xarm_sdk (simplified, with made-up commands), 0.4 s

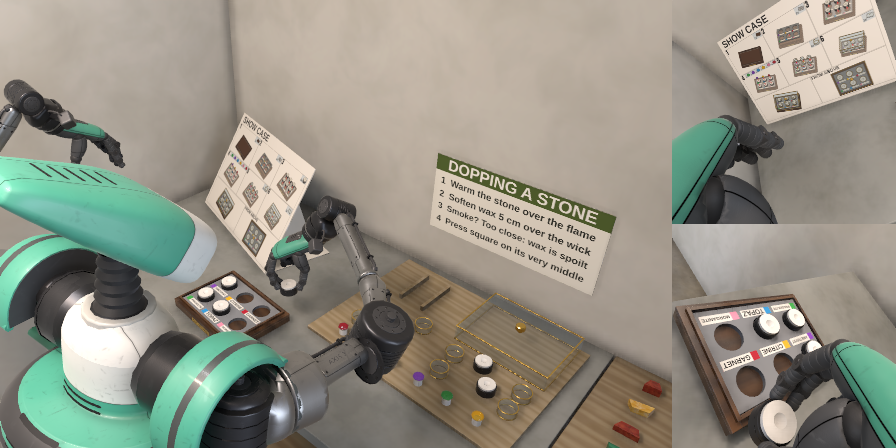R 496 66 103, -1 -1 -100, -39 92 0, 33, tips 15 22 125, 24 70 126, 6 70 125, -11 43 56, -22 42 51. L 332 462 325, 0 0 -100, -100 0 0, 96, tips 15 12 123, 21 -106 124, 4 -106 125, -13 -107 122, -28 -104 102. Base. Camera -309 -637 932, 69 49 -53, 59 -81 1
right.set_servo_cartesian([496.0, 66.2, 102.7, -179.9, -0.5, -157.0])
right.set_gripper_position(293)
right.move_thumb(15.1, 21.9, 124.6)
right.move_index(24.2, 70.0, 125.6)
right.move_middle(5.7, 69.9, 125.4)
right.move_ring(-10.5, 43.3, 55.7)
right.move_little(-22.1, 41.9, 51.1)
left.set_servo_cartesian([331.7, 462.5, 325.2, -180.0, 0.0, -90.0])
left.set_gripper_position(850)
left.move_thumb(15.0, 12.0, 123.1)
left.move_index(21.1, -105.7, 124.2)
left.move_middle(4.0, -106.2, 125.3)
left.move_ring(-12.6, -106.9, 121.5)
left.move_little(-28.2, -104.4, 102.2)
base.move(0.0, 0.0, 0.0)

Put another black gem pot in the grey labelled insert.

right.set_servo_cartesian([472.8, 156.9, 91.4, -180.1, -0.3, -154.3])
right.set_gripper_position(162)
right.move_thumb(16.1, 36.9, 121.5)
right.move_index(23.1, 61.7, 123.7)
right.move_middle(5.6, 63.3, 123.4)
right.move_ring(-10.3, 42.8, 55.6)
right.move_little(-21.4, 41.0, 50.8)
left.set_servo_cartesian([331.4, 462.6, 324.7, -180.0, -0.1, -90.0])
base.move(0.0, -0.1, 0.0)
